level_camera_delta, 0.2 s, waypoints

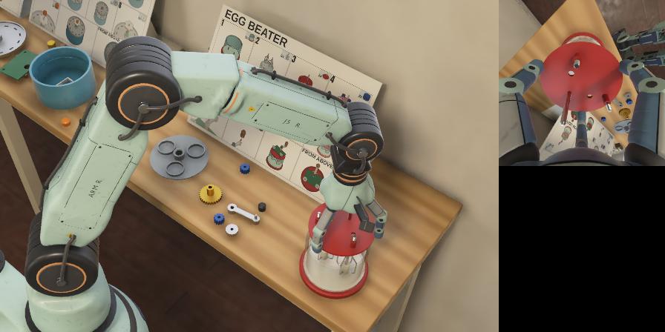R 169 1015 721, 1 100 0, -97 0 25, 118, tips 0 -69 148, 59 33 147, -56 31 147. Base. Camera 1170, 0 76 65, 100 0 0

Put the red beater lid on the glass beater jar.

R499510499500499500485t500524501i469481499m530483498 B500500500
